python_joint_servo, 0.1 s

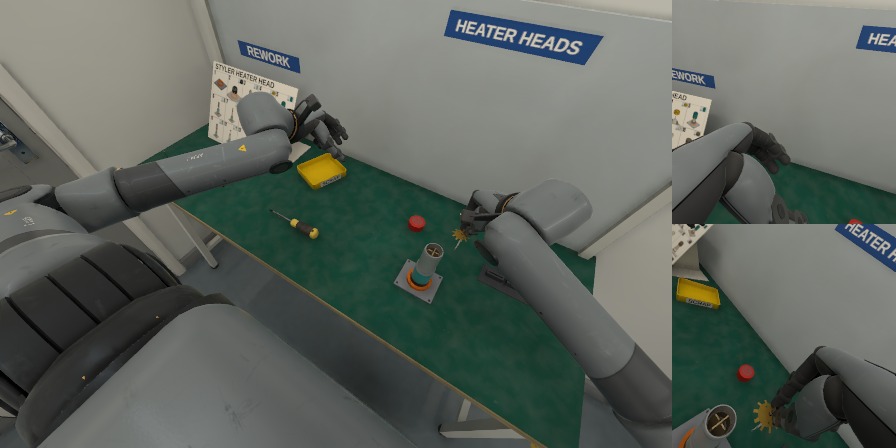R joints 39 32 -49 113 26 -78 46, 563 8 250, 2 4 -100, 92 38 4, 0, tips 15 40 124, 24 53 126, 6 45 65, -13 42 58. L joints -11 74 0 125 43 -43 92, 567 344 318, 38 -55 -74, -82 -57 0, 56, tips 17 -10 124, 27 -83 125, 6 -83 125, -13 -40 66. Torso joints 769. Base. Head 35 52. Camera 112 43 716, 51 35 -79, 57 -82 0
right.servo_j([0.688, 0.550, -0.857, 1.965, 0.453, -1.357, 0.810])
right.gripper.move(0.000)
right.move_thumb(0.015, 0.040, 0.124)
right.move_index(0.024, 0.053, 0.126)
right.move_middle(0.006, 0.045, 0.065)
right.move_ring(-0.013, 0.042, 0.058)
left.servo_j([-0.191, 1.288, 0.005, 2.185, 0.758, -0.751, 1.600])
left.gripper.move(0.056)
left.move_thumb(0.017, -0.010, 0.124)
left.move_index(0.027, -0.083, 0.125)
left.move_middle(0.006, -0.083, 0.125)
left.move_ring(-0.013, -0.040, 0.066)
torso.move(0.769)
base.move(0.000, 0.000, 0.000)
head.move(0.603, 0.909)

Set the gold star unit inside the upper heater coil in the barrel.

right.servo_j([0.714, 0.522, -0.870, 1.966, 0.480, -1.361, 0.784])
right.move_thumb(0.018, 0.049, 0.121)
right.move_index(0.023, 0.043, 0.122)
left.servo_j([-0.190, 1.288, 0.004, 2.186, 0.758, -0.752, 1.600])
left.move_index(0.027, -0.084, 0.125)
left.move_ring(-0.013, -0.040, 0.067)
